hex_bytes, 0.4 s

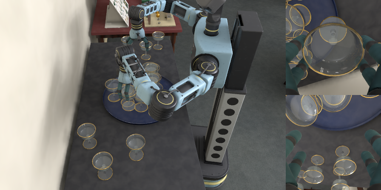R -40 847 1291, 1 100 -1, -99 1 -16, 90, tips 19 -53 131, 19 53 131, -19 53 131, -19 -53 132. L -82 854 928, 0 100 0, -38 0 -93, 71, tips 18 44 131, 19 -43 132, -19 -43 131, -19 43 132. Base. Camera 1080, -1 69 73, 100 1 0

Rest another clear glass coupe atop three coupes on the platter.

3D28E6A0D7FD7FD72F3118008008008008008008008008008008008006BB4887018037F257B7EB800800800800800800800800800800800800800800800
